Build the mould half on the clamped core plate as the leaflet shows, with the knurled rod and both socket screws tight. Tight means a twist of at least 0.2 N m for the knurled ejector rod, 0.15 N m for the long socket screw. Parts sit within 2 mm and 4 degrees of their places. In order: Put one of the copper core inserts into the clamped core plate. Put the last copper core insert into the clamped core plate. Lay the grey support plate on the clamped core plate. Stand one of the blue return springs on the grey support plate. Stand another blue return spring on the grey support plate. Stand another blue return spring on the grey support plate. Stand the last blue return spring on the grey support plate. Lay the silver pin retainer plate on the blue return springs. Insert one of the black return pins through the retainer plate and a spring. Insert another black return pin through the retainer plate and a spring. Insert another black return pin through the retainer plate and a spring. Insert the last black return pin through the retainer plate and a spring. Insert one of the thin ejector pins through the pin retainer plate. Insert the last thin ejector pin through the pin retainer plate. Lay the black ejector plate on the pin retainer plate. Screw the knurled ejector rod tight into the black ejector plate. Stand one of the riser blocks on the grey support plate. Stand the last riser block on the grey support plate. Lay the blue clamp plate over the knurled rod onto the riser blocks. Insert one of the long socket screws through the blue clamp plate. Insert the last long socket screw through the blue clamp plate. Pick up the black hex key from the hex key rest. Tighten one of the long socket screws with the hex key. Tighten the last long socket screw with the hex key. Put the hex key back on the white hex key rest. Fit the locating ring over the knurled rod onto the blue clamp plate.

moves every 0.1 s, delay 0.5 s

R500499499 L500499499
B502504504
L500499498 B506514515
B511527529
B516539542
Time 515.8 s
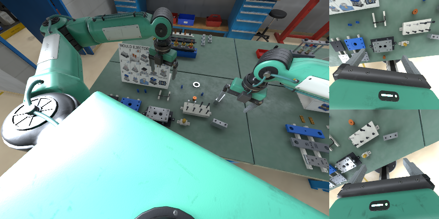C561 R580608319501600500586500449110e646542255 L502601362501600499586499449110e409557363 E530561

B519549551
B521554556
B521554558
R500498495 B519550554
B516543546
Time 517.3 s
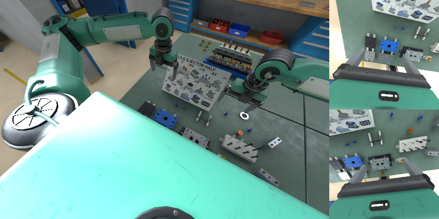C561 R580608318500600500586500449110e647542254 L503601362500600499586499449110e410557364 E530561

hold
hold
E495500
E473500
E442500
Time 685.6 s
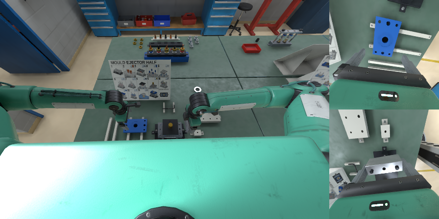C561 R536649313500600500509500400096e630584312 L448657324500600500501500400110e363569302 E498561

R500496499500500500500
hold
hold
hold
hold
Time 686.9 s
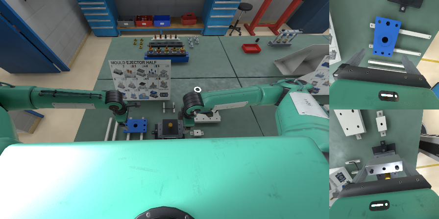C561 R531647312500600500501500400096e624586317 L448657324500600500501500400110e363569302 E498561

R495498498
R496498498
R498500499
R500502499
R501502498
R500501498
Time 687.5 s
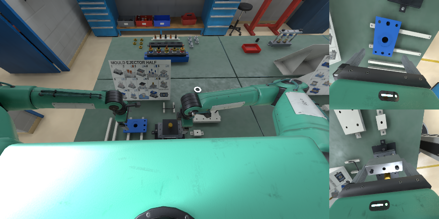C561 R529649312500600501501501400096e621587318 L448657324500600500501500400110e363569302 E498561

R500501499
R500502499
R501502498
R501501498
R500501499
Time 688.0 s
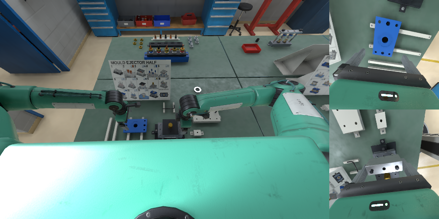C561 R528651312501600501501501400096e620589318 L448657324500600500501500400110e363569302 E498561

R500502499
R500502499
R501501499
R500501499
R500502498
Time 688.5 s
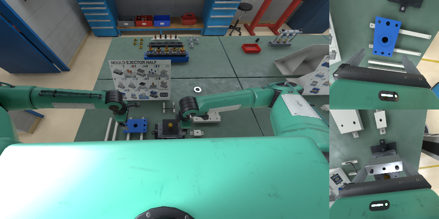C561 R528654312500600501501501400096e620590317 L448657324500600500501500400110e363569302 E498561

R500502498
R499501499
R499501499
R500501499
R500501499
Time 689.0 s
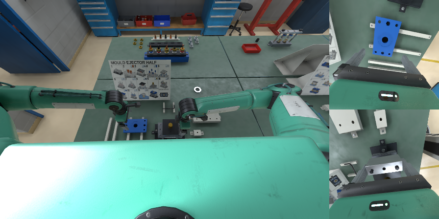C561 R528657312501600501501501400096e620592317 L448657324500600500501500400110e363569302 E498561

R501502499
R501502498
R501502499
R501502499
R501502499
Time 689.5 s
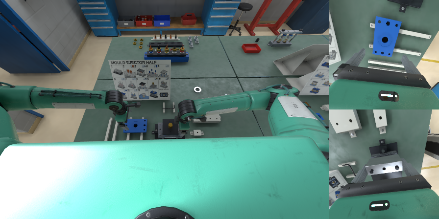C561 R528660312500600501501501400096e620593316 L448657324500600500501500400110e363569302 E498561

R501500499
hold
hold
R501496499
hold
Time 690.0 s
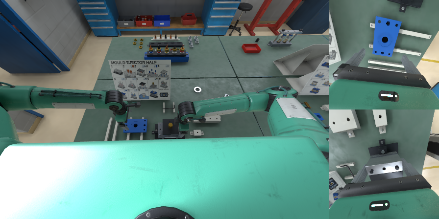C561 R528663312500600501501501400096e620595315 L448657324500600500501500400110e363569302 E498561

hold
hold
hold
hold
hold
hold
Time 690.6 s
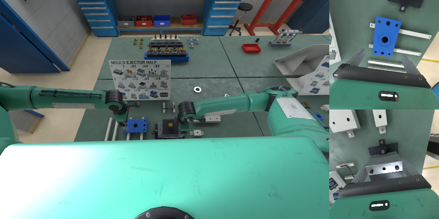C561 R528663312500600501501501400096e620595315 L448657324500600500501500400110e363569302 E498561

R501499498500500500514
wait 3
R500499500
R500492500
R501481500
R506467502501501499500
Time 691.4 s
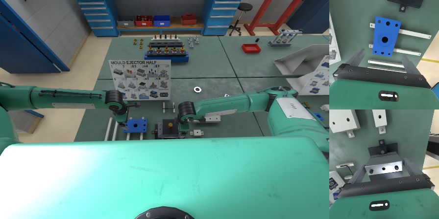C561 R528663312500600501501501400110e620595316 L448657324500600500501500400110e363569302 E498561

R513458506500502499500
R528471517500505500500
R544494528500508500500
R553507534500509500500
R555509535500509500500
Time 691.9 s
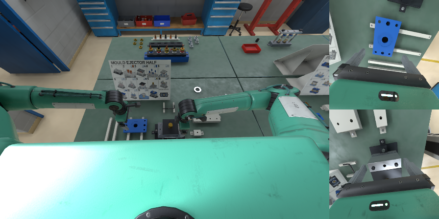C561 R528657313500600501501501400110e620593316 L448657324500600500501500400110e363569302 E498561

R554509534500509500500e531483470
R553509534500509500500e525484474
R552509535500509500500e520487477
R552509534501510500500
R553508534501510500500
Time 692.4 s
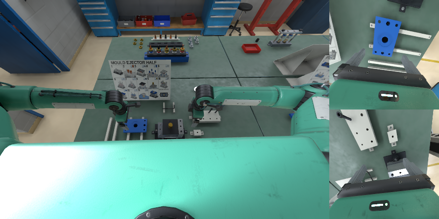C561 R549650326501600501489501401110e636582307 L448657324500600500501500400110e363569302 E498561

R553509534500509500500
R553509534500509499500
R552508534501509499500
R552508534501509500500
R551508533500509500500
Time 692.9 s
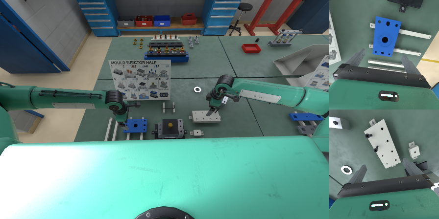C561 R578655345500600500471500404110e649574292 L448657324500600500501500400110e363569302 E498561

R545507529500508500500e495501509
R537507524501507499500
R523508516501504499500
R510511507
R502509501
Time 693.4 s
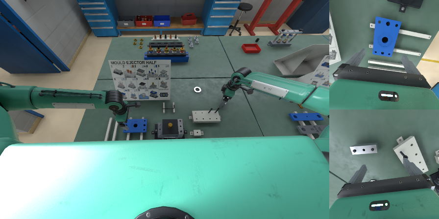C561 R607660364500600500455500411110e652573288 L448657324500600500501500400110e363569302 E498561

R499504499
hold
R499499499500501500500
hold
hold
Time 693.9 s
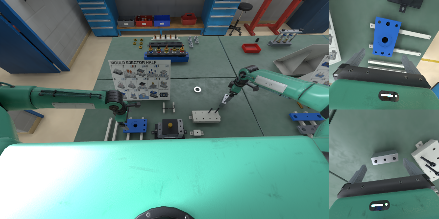C561 R622666373500600500448500415110e649575291 L448657324500600500501500400110e362569302 E498561

hold
hold
R498498499
hold
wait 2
R499507498
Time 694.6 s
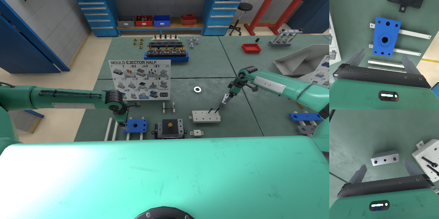C561 R622667373500600500447500415110e649575292 L448657324500600500501500400110e362569302 E498561

R498515498501499500500
R499521498
R500523498
R499521498
R499515499
R500508499
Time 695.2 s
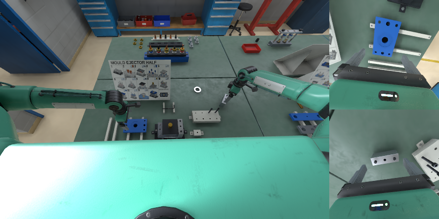C561 R621668373500600500447500415110e649576292 L448657324500600500501500400110e362569302 E498561

R500503499
hold
hold
hold
R500499499500500500460
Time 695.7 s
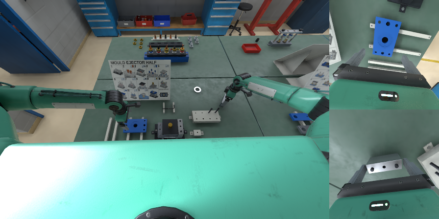C561 R621679373500600500448500415110e646581294 L448657324500600500501500400110e362569302 E498561

R500499499500500500460
R499499499500500500460
R499498499500500500490
R499492499500500500490
R499480499500500500490
R497461499
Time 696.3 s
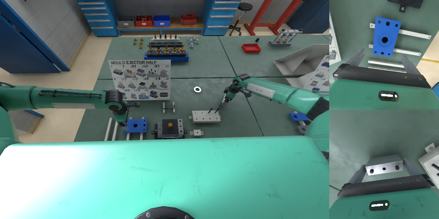C561 R621680373500600501448500415104e646581294 L448657324500600500501500400110e362569302 E498561

R492444496
R477441488501497500500
R458457479500494500500e505485498
R445475473500493500500e500493503
R440483470500492500500e496499507
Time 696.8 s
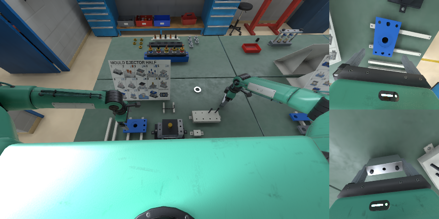C561 R621678372500600500448500415096e646580293 L447657323500600500501500400110e362569301 E498561

R441484470500492500500e494500510
R441484469500492500500
R440484468500493500500
R440485468499493501500
R440485469499492501500
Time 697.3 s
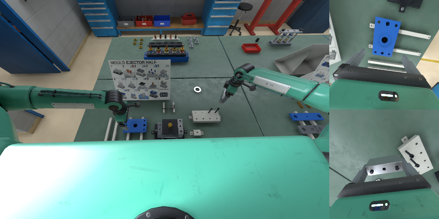C561 R605657365500600501454501411096e651572289 L447657324500600500501500400110e362569302 E498561

R441485470500492500500
R441485470500492500500e472508532
R442486469500492501500e468507533
R441485469500492501500e462510534
R442485469500492500500e457511535
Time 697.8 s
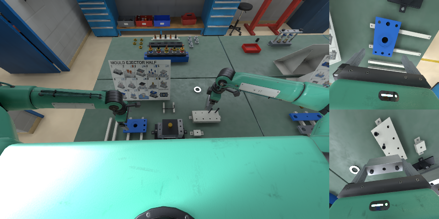C561 R573651349500600500467500406096e647574296 L448657324500600500501500400110e362569302 E498561

R442486469500492500500e451511535
R443486469500493500500e447509533
R443485469499493500500e442507531
R443485469499492501500e439509526
R452495474500493501500e447510518
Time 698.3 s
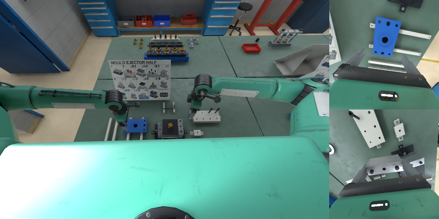C561 R541645333500600500482500402096e631579312 L448657324500600500501500400110e363569302 E498561

R466511481500495501500e462513508
R482519489e479514500
R494517495500499500500e492510498
R501511498e499505498
R502504499e502502499
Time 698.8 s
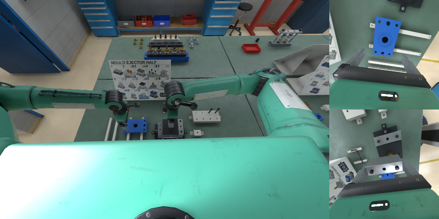C561 R510639317501600500496500400096e601585330 L448657324500600500501500400110e363569302 E498561

Re502500500
hold
hold
hold
hold
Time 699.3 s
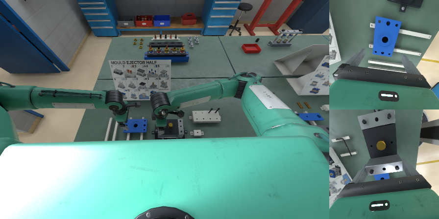C561 R499648312501600500501500400096e590592331 L448657324500600500501500400110e363569302 E498561

hold
R502496499
R503497499
hold
hold
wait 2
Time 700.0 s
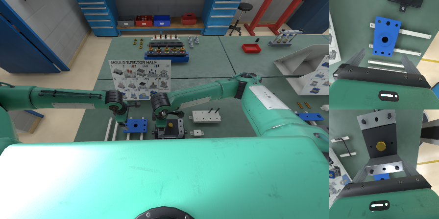C561 R499648312501600500501500400096e590592331 L448657324500600500501500400110e363569302 E498561

R498496498
R496496498
R495496498501500501500
R495496498
R495496498
R496497499
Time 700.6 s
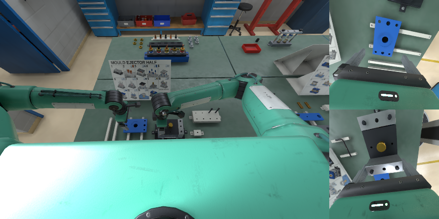C561 R500649312501600500501500400096e590592331 L448657324500600500501500400110e363569302 E498561

R498499499
R500501498
R501502498
R502502499
R502501499
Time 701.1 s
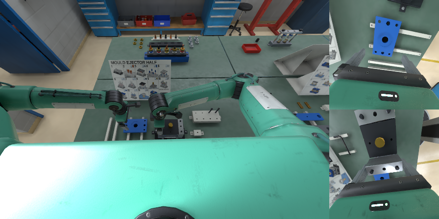C561 R497649312500600500501500400096e587592332 L448657324500600500501500400110e363569302 E498561

R501501499
R501501499
R501502499
R501502499
R501502498
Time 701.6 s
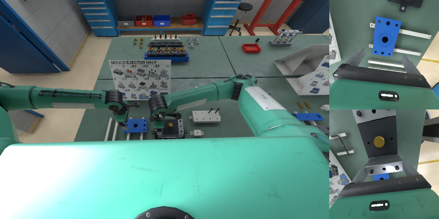C561 R496652312500600500501500400096e587594331 L448657324500600500501500400110e363569302 E498561

R501501498
R501501499
R501501499
R501501499
R502501499
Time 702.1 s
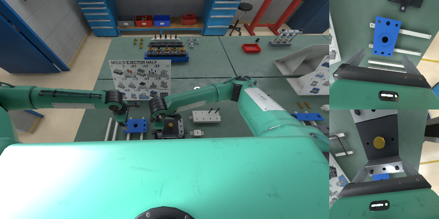C561 R496655312500600501501501400096e587595330 L448657324500600500501500400110e363569302 E498561

R502501499
R502502499
R502502499
R501501498
R501501498
